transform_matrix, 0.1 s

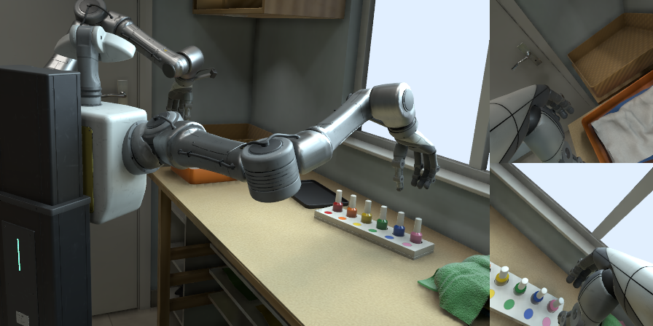R 340 -766 174, 0 -1 -100, 89 -46 0, 48, tips 13 19 134, 25 83 136, 7 83 135, -12 84 132. L 529 44 194, -5 -9 -99, -54 -83 11, 81, tips 11 -3 134, 25 -100 136, 6 -100 136, -11 -100 132. Base. Camera -917 -1008 517, 85 47 -25, 50 -87 5
right matrix: 0.459 0.889 0.002 0.340 0.889 -0.459 -0.006 -0.766 -0.005 0.005 -1.000 0.174; gripper: 0.048; thumb: 0.013 0.019 0.134; index: 0.025 0.083 0.136; middle: 0.007 0.083 0.135; ring: -0.012 0.084 0.132
left matrix: 0.840 -0.541 -0.052 0.529 -0.543 -0.835 -0.092 0.044 0.006 0.105 -0.994 0.194; gripper: 0.081; thumb: 0.011 -0.003 0.134; index: 0.025 -0.100 0.136; middle: 0.006 -0.100 0.136; ring: -0.011 -0.100 0.132
base: 0.000 0.000 0.000

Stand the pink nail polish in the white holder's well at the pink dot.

right matrix: 0.497 0.868 -0.004 0.329 0.868 -0.497 0.002 -0.745 0.000 -0.004 -1.000 0.188; gripper: 0.057; thumb: 0.012 0.013 0.134; index: 0.025 0.089 0.136; middle: 0.007 0.089 0.135; ring: -0.012 0.090 0.132
left matrix: 0.840 -0.540 -0.054 0.518 -0.543 -0.835 -0.091 0.047 0.004 0.106 -0.994 0.200; gripper: 0.099; thumb: 0.009 0.008 0.133; index: 0.025 -0.110 0.136; middle: 0.006 -0.111 0.136; ring: -0.011 -0.111 0.132
